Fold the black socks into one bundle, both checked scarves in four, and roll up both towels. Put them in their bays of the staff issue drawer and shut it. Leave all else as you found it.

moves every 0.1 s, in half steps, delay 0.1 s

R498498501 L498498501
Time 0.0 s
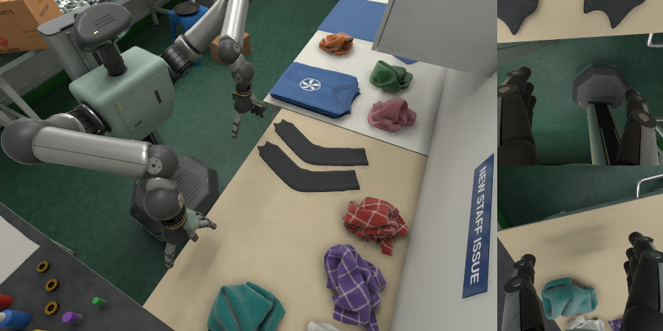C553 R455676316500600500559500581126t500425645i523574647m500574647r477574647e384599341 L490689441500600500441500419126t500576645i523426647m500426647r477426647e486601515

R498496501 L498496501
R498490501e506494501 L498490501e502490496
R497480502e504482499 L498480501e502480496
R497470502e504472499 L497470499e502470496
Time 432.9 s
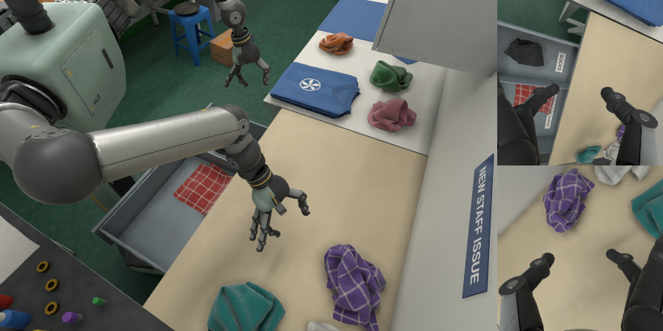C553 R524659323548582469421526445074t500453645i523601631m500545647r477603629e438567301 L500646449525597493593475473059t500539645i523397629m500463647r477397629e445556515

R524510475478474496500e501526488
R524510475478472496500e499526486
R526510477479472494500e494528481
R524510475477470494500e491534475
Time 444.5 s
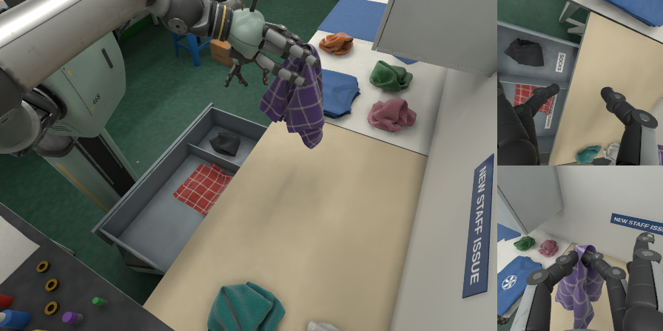C553 R524574378593537506507500400000t500490646i523584643m500506648r477577645e425540307 L500646449525597493593475473059t500539645i523397629m500463647r477397629e445556515

hold
B500503494
B500509481
B500517465
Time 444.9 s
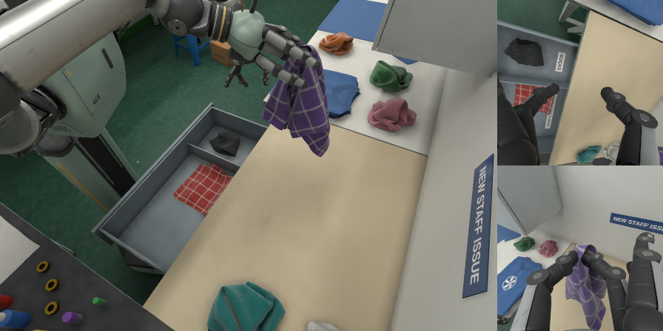C553 R524574376593537505506500400000t500490646i523584643m500506648r477577645e424540306 L500646448524597493592475472059t500539645i523397629m500463647r477397629e445556515

B500523451
B501529439
B501531434
B501533432
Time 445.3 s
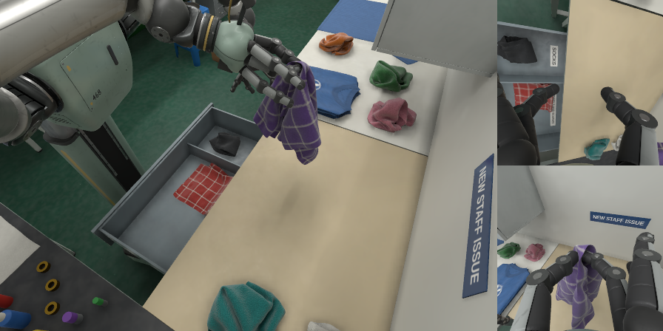C553 R519574362592537491490500400000t500490646i523584643m500506648r477577645e411540308 L506646436523597489587474458059t500539645i523397629m500463647r477397629e460556511

B501531435
B501527443
B501521454
B500514469
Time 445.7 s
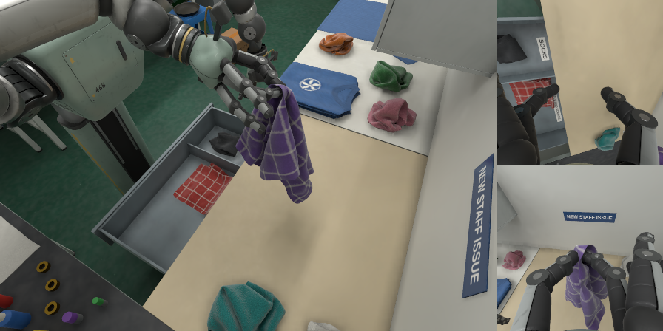C553 R510574346589537474472500404000t500490646i523584643m500506648r477577645e393540313 L511646421521597485578475442059t500539645i523397629m500463647r477397629e481556503

B500506486
hold
R495498498
hold
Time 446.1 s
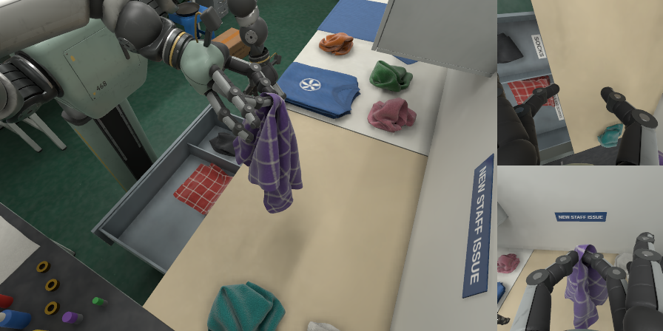C553 R507574342588537470468500405000t500490646i523584643m500506648r477577645e387540315 L512646417520597484575475439059t500539645i523397629m500463647r477397629e487556499

hold
hold
hold
hold
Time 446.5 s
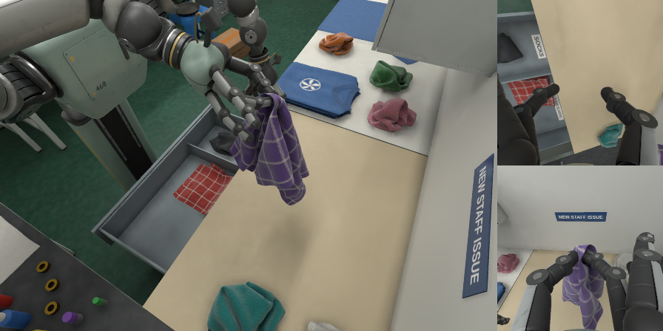C553 R507574343588537470468500405000t500490646i523584643m500506648r477577645e387540315 L512646417520597484575475439059t500539645i523397629m500463647r477397629e486556499

hold
hold
hold
hold
